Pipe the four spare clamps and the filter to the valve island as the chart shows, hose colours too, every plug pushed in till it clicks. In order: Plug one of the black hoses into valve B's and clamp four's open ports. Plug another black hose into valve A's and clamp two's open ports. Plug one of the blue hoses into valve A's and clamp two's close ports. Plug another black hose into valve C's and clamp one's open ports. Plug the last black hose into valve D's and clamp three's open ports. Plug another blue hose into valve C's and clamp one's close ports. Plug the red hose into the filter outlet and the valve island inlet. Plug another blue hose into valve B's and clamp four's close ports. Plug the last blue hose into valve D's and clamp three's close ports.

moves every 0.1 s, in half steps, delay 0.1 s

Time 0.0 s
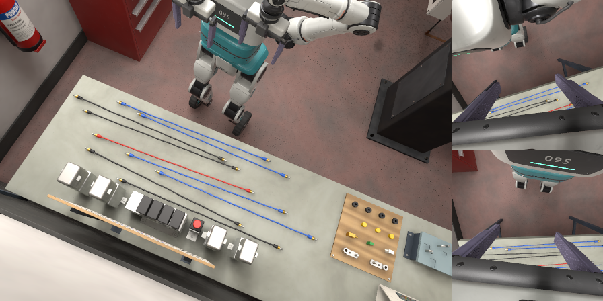C572 R497725429500600500584500445128e445671482 L554719412500600500584500445128e627670412

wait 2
L503500494500498502500
L506498487497494504500
L511496480497490504500e519508507
L517496472497486506500e525512510
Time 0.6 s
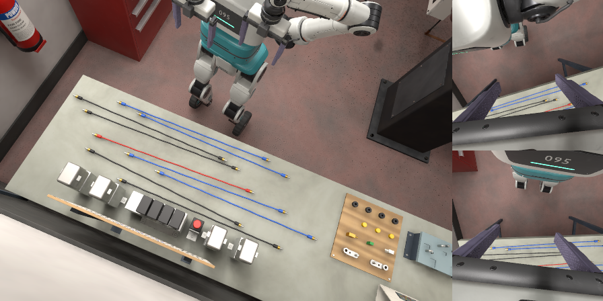C572 R497725429500600500584500445128e445671482 L555719410498600499585501448128e629671412

L522496467496484510500e533520507
L527498460496480512500e539526508
L532500455496478512500e543530509
L536502451496476512500e545536509
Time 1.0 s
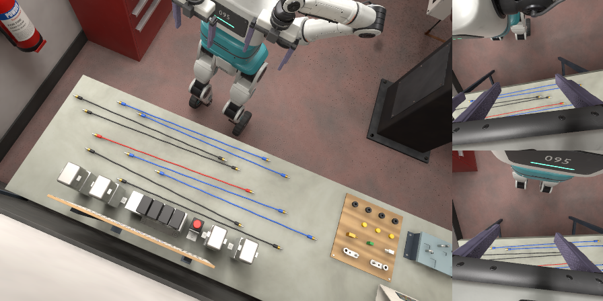C572 R497725429500600500584500445128e445671482 L560718402491600496591507460128e638677414

L541504448496474513500e547544508
L543510446497474516500e548552504
L543518446499474516500e546558501
L541524446502474514500e541562499
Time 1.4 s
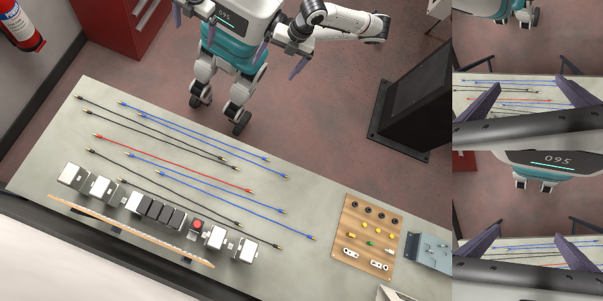C572 R497725429500600500584500445128e445671482 L569720390480598492596517478128e648689415

L539532448502476514500e536570492
L533538449504478515500e531576485
L522546453506482513500e522574479
L509552455506486511500e513576472
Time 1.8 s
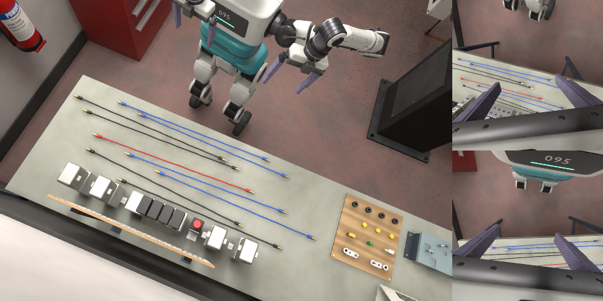C572 R497725429500600500584500445128e445671482 L577728379470595491595530496128e655706411

L497556459506488511500e504576466
L484558463505492509500e494574461
L471556469505496505500e481566452
L458554473504500503500e470560447
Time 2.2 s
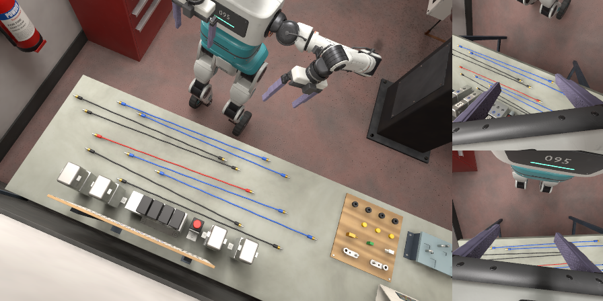C572 R497725429500600500584500445128e445671482 L575740370462592493592538504128e654722402

Re500500500 L445552477500504500500e461554443
L436544483496508497500e453542438
L427536488493510495500e444530436
L424532492491510492500e441514442
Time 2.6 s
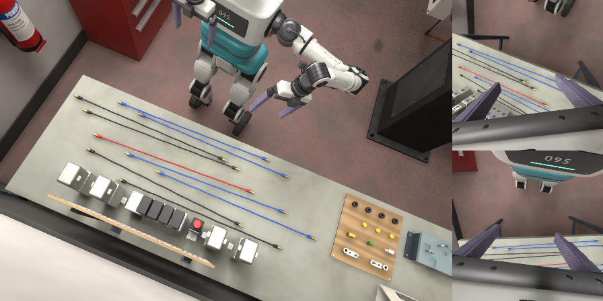C572 R497725429500600500584500445128e445671482 L562750366463593494593537501128e643732389

L426524494489512492500e440504448
L430518497485512491500e433498451
Re502502500 L433512499482512489500e436486457
L437506500480512489500e437474463
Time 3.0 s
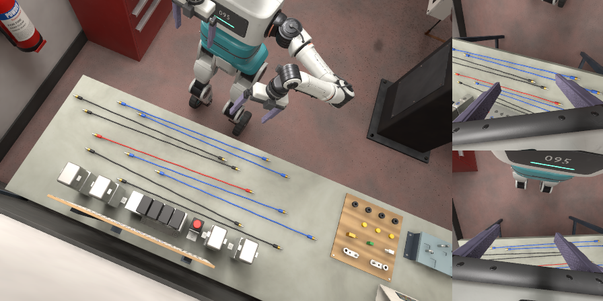C572 R497725429500600500584500445128e446672482 L546756364469594489595530489128e628731377

Re496494499 L441502499477512490500e442468470
L447502500475510490500e447466477
L456498499475508490500e446466481
L462492498477508490500e454464486
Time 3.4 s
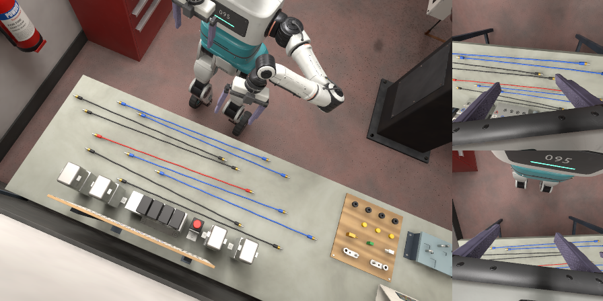C572 R497725429500600500584500445128e445671482 L534756364477594474596517477128e615723371

L468492497479506491500e459462491
L472492495479506493500e464462496
L476492496481506493500e470468497
L482492497485504493500e474476498
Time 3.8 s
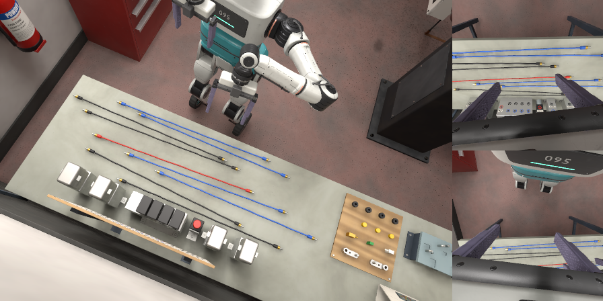C572 R497725429500600500584500445128e445671482 L527754363482590460595506471128e607715370

L488494496488502496500e482484499
L492494497492502499500e488486502
L496496497494502499500e494492501
L498498500e496496501
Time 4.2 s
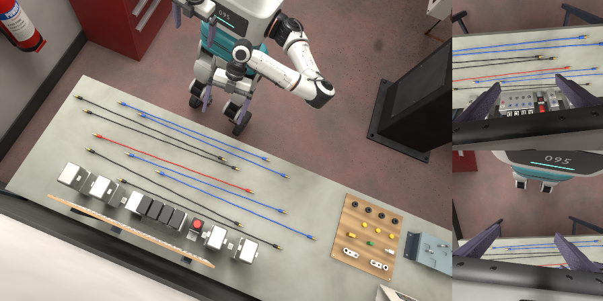C572 R497725429500600500584500445128e445671482 L524753362484587453595500469128e604712370

hold
hold
hold
hold
B506500503
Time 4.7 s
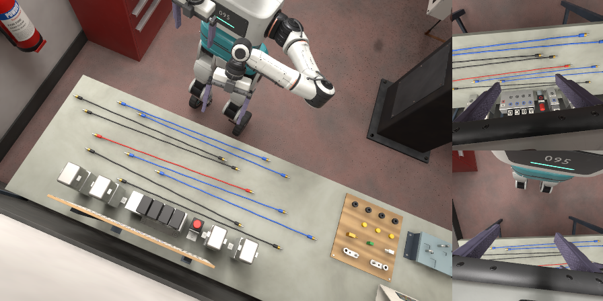C572 R497725429500600500584500445128e445671482 L524753362484586452595500468128e604712370

B518500511
B533501519
B545501526
B553501530
